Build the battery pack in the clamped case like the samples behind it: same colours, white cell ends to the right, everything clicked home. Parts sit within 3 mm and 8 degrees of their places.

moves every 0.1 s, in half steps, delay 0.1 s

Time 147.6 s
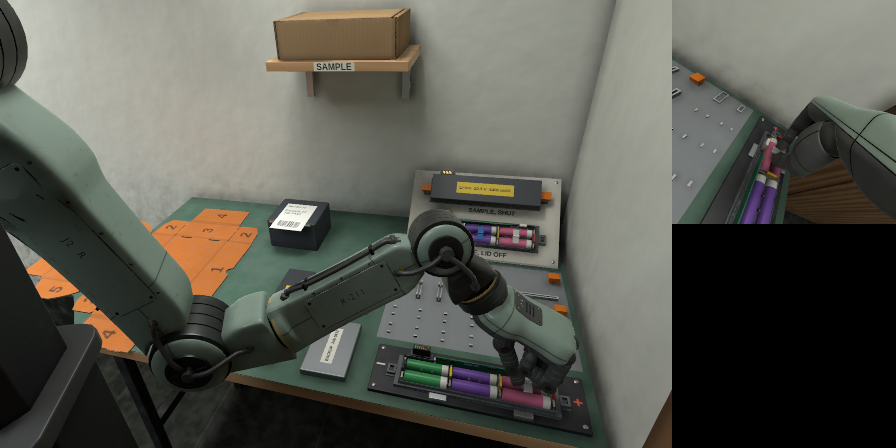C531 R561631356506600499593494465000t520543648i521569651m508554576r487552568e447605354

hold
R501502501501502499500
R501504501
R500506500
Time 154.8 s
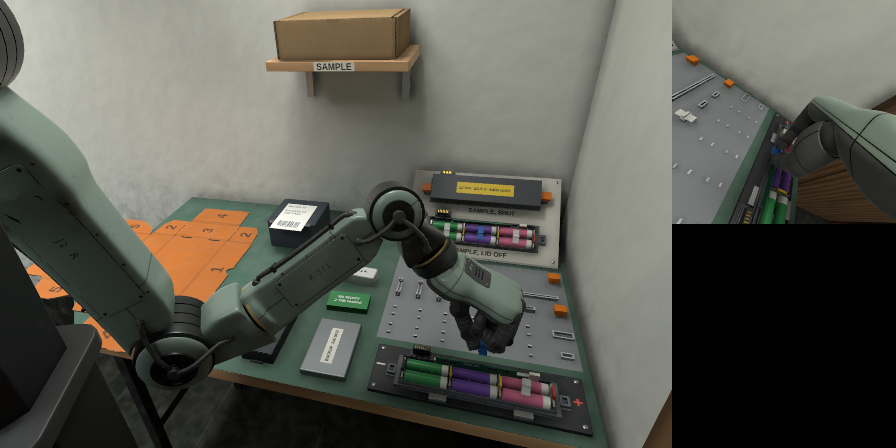C531 R546627365506600499593494465000t519542649i522568651m508554576r486552567e437608356

R482524469
R496520490
R500512500
R500504500
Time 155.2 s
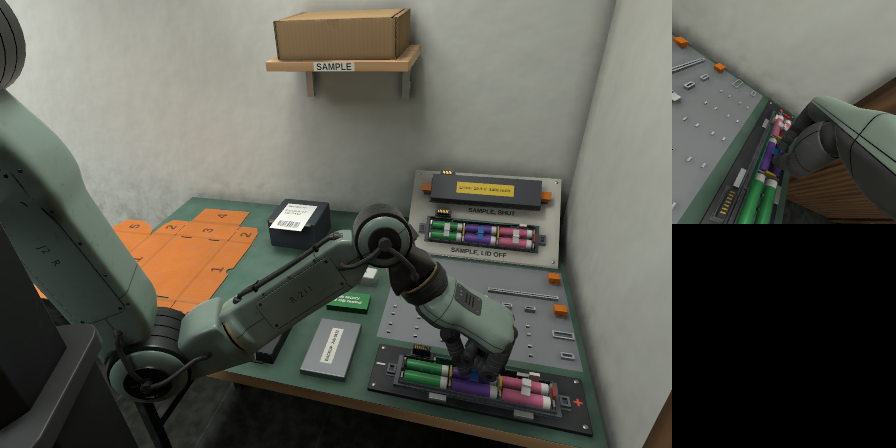C531 R544631361506600499593494464000t519542649i522568651m508554576r486552567e433609354

hold
hold
R500502500500502497500
R503504500500504497500
R503506500
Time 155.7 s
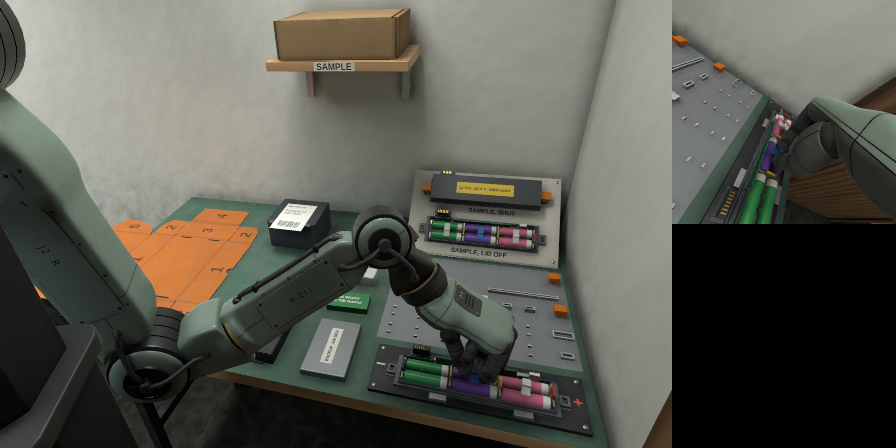C531 R544632361507600498593493463000t519542649i522568651m508554576r486552567e432609354

R500508500
R499506499
hold
hold
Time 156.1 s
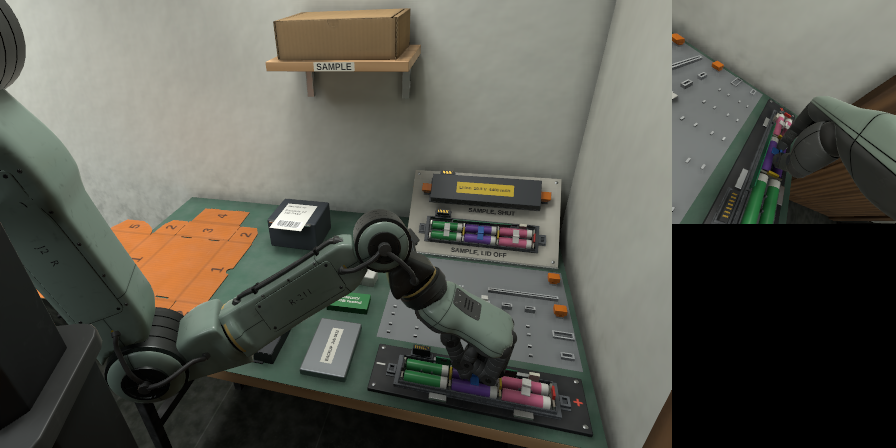C531 R544633361507600498593493463000t519542649i522568651m508554576r486552567e432609354

Rt501504499i501496499
Rt499500500i500499500
Rt500499500i500501500
hold
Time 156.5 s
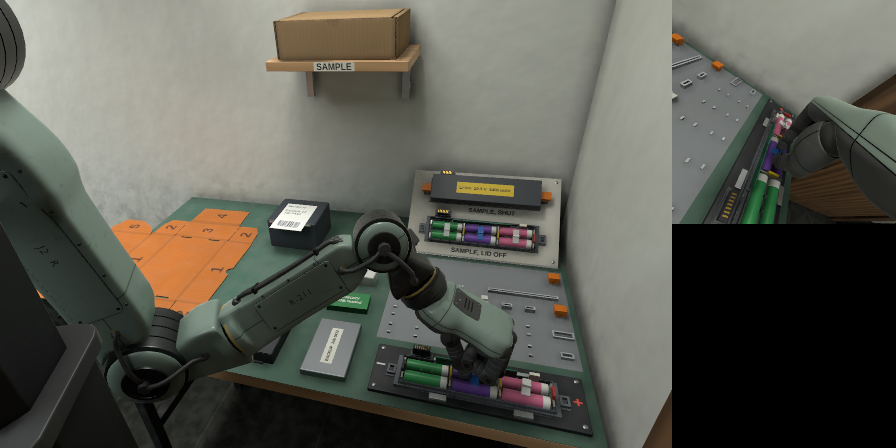C531 R544633361507600498592493463001t519541649i521569651m508554576r486552567e432609354

Rt500499500i500501500
Rt500498500i500501500
Rt500494500i499505499m500500501r500500501
Rt500490500i499510499m500501504r500498505
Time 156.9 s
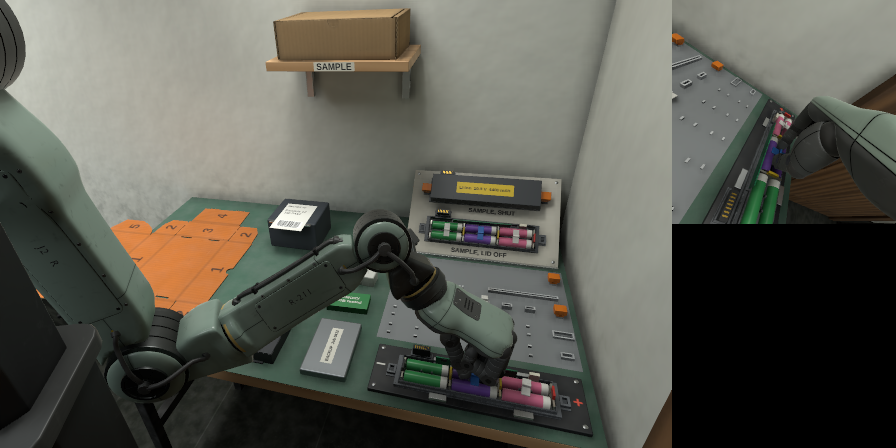C531 R544633361507600498593493463003t520540649i521570651m508554576r486552567e432609354

Rt500490500i499508499m500498508r500499506
Rt500492500i500504500m500498509r500499506
Rm500499507r501499506
Ri500499500m500501504r501498505
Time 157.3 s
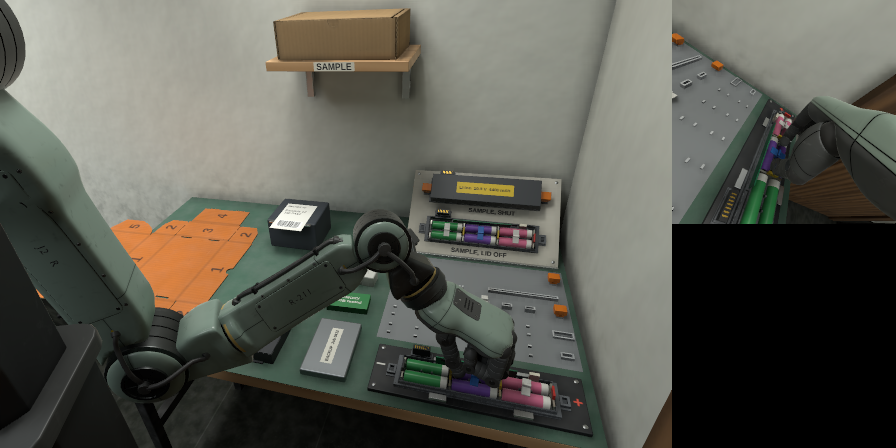C531 R544633361507600498593493463016t519530648i521579650m508552585r486551574e432609354

R500496500t500498500m500500503r500498505
R500484500t500499500m500500502r500499503
R506474517m500500502
R518474548t500504500m500500502
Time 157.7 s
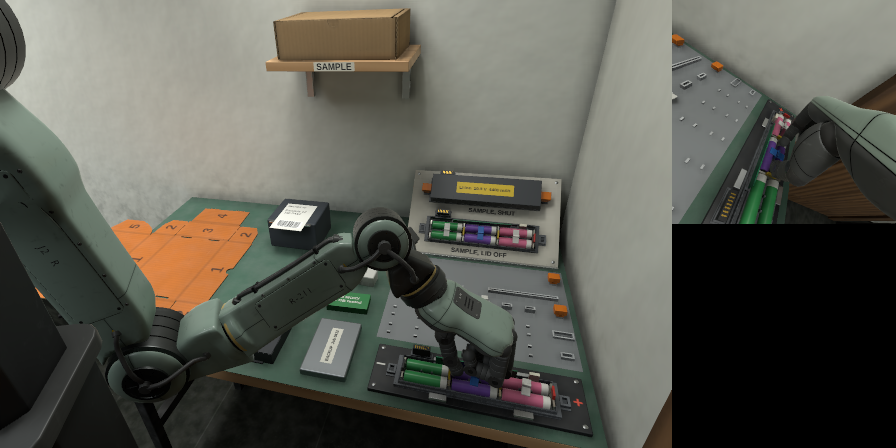C531 R544630361507600498592493463017t519529648i521578650m508553588r486548580e434609355

R531482574t500505500
R539494593t500505500
R540498602499498501500t500503500
R540498605
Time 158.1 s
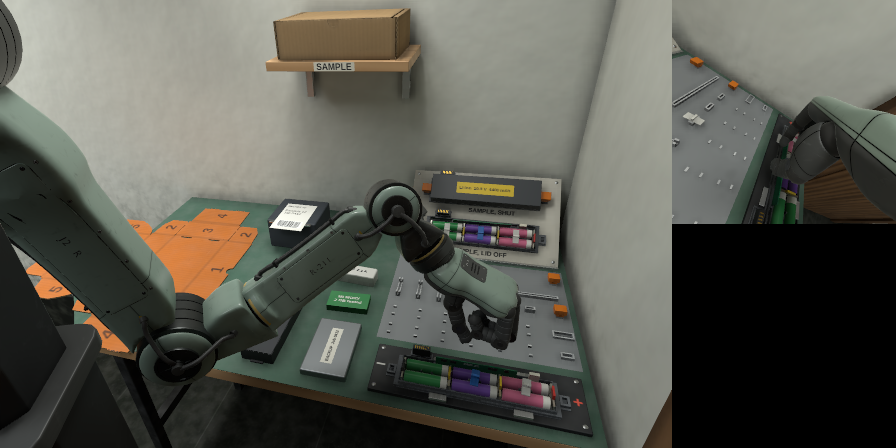C531 R551628379506600498593493463012t520534648i521578650m508553590r487548580e445605363

R540498602501498501500
R540500602
R534512586
R522532558
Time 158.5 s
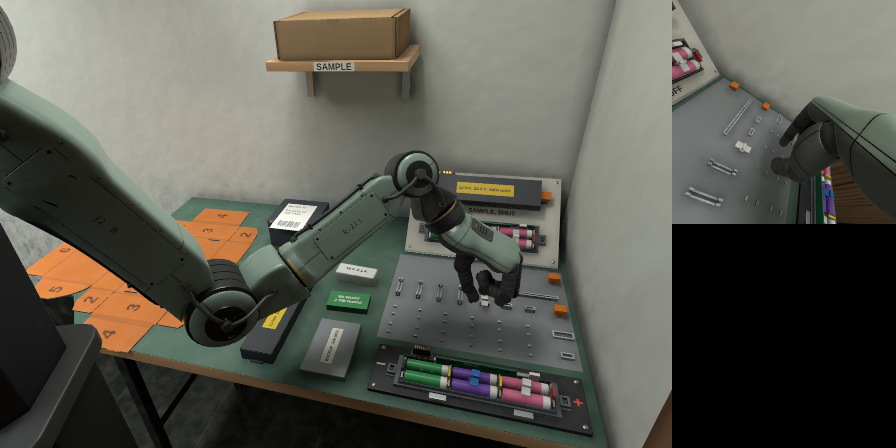C531 R561628402505600498593494464011t520535648i521578650m508553590r487548580e456598373

R511534529
R503520508
R501508499
hold
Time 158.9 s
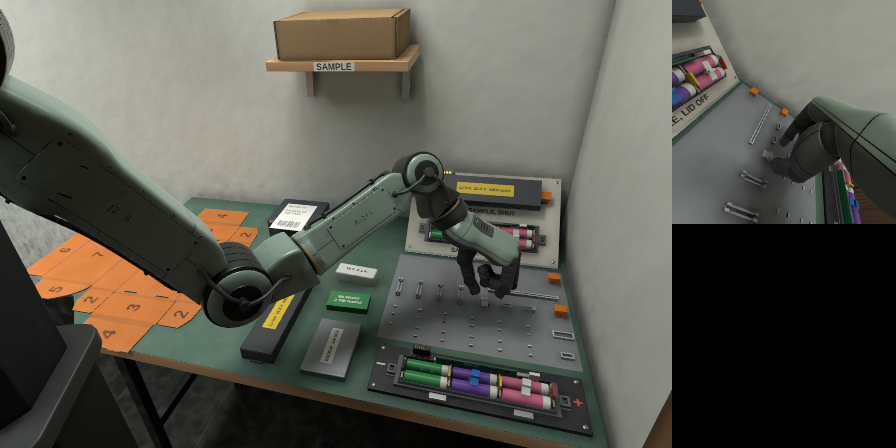C531 R563633408505600498593494464011t520535648i521578650m508553590r487548580e456598375

hold
hold
R499504507500498500500
R497510514
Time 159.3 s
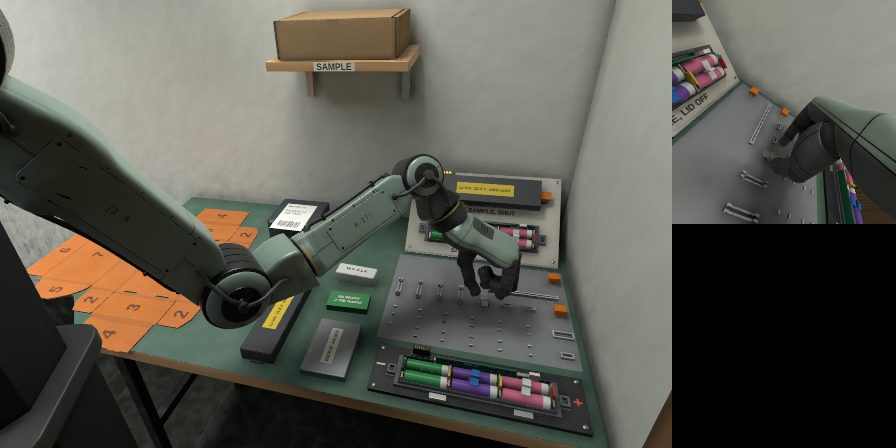C531 R563634408506600498593494464011t520535648i521578650m508553590r487548580e456598375

R499514510
R500514503
R500516500
R499514499
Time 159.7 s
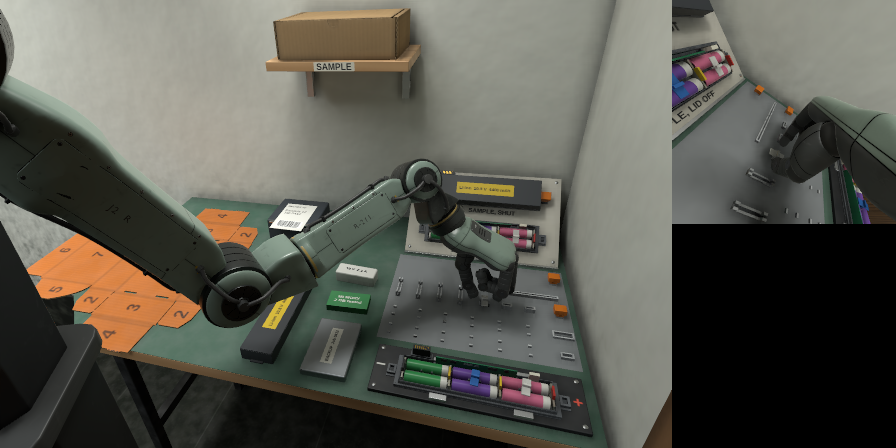C531 R563637409505600498593494465011t520535648i521578650m508553590r487548580e456598375

R497508500
hold
R500500500
hold
Ri500498500
Rt500504500i501495500
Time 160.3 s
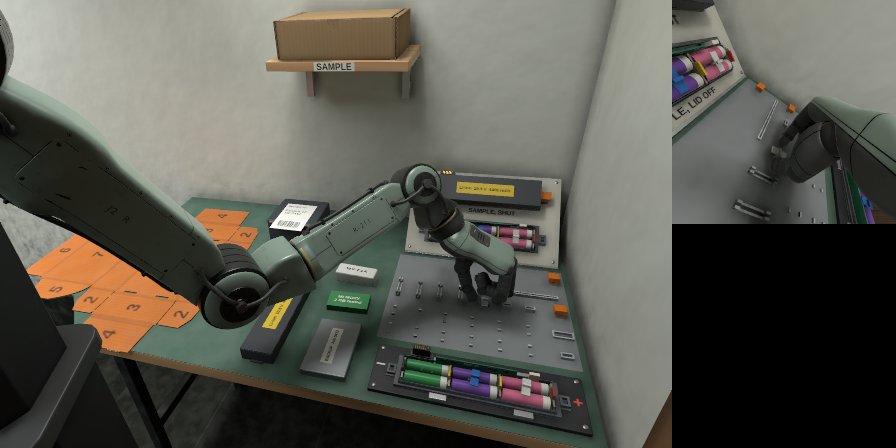C531 R563639409506600498593494465011t520535648i521578650m508553590r487548580e456598375

Ri501495500
Rt500504500i501494500
Rt500503500i500495500
Rt500503500i500495500
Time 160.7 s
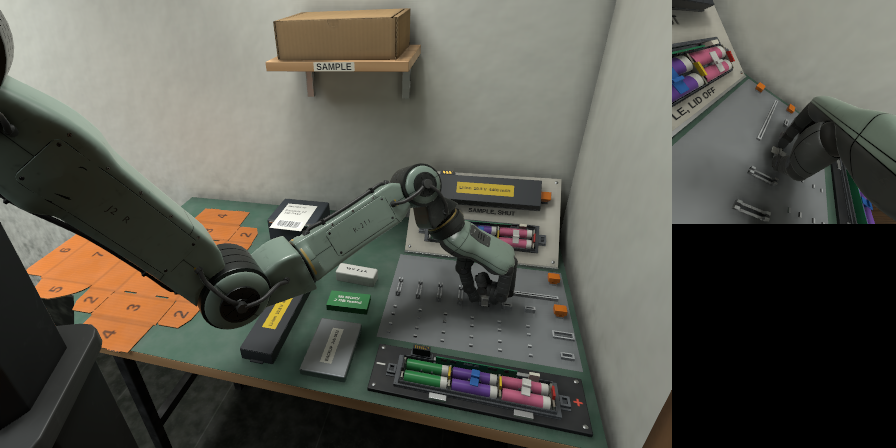C531 R563638409506600498593494465004t520539648i522572650m508553590r487548580e456598375

Rt500503500i500499499
Rt500504500i500500499
Rt500501500
Rt500502499i501494499m500500499r500500499
